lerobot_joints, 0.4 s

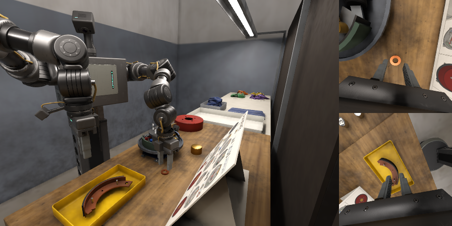R joints 113 26 -117 97 -72 19 72, 550 -225 172, 0 0 -100, -100 5 0, 22. L joints 95 -6 -124 56 -63 23 65, 619 45 40, 0 0 -100, 100 -1 0, 42. Torso joints 752. Base. Camera 1039 -355 425, -68 68 -27, 70 71 2
{"right_j1.pos": 113.4, "right_j2.pos": 26.2, "right_j3.pos": -116.9, "right_j4.pos": 97.1, "right_j5.pos": -71.5, "right_j6.pos": 18.8, "right_j7.pos": 71.8, "right_grip.pos": 20, "left_j1.pos": 95.2, "left_j2.pos": -6.3, "left_j3.pos": -124.0, "left_j4.pos": 55.6, "left_j5.pos": -63.3, "left_j6.pos": 23.2, "left_j7.pos": 65.3, "left_grip.pos": 38, "t1.pos": 751.6, "forward.pos": 0.0, "left.pos": 0.0, "turn_left.pos": 0.0}

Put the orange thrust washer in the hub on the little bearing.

{"right_j1.pos": 113.4, "right_j2.pos": 26.2, "right_j3.pos": -116.9, "right_j4.pos": 97.0, "right_j5.pos": -71.5, "right_j6.pos": 18.8, "right_j7.pos": 71.8, "right_grip.pos": 20, "left_j1.pos": 93.3, "left_j2.pos": -6.7, "left_j3.pos": -124.5, "left_j4.pos": 54.4, "left_j5.pos": -62.3, "left_j6.pos": 22.3, "left_j7.pos": 64.9, "left_grip.pos": 38, "t1.pos": 751.6, "forward.pos": -0.1, "left.pos": 0.0, "turn_left.pos": 0.0}
